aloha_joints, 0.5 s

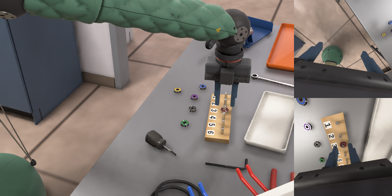R joints -63 138 38 69 122 -68 -55, 936 -527 902, 0 0 -100, 92 -39 0, 29. L joints 106 17 -88 86 -76 97 -110, 796 -91 1125, 0 0 -100, 0 -100 0, 110. Torso joints 572. Camera 619 -1297 1473, 11 82 -56, 98 -17 -5
[1.848, 0.295, -1.536, 1.494, -1.322, 1.699, -1.922, 1.00, -1.099, 2.402, 0.668, 1.212, 2.123, -1.190, -0.964, 0.26, 0.572]

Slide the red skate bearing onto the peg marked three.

[1.847, 0.293, -1.536, 1.491, -1.323, 1.700, -1.924, 1.00, -0.997, 2.382, 0.654, 1.288, 2.121, -1.244, -0.926, 0.26, 0.572]
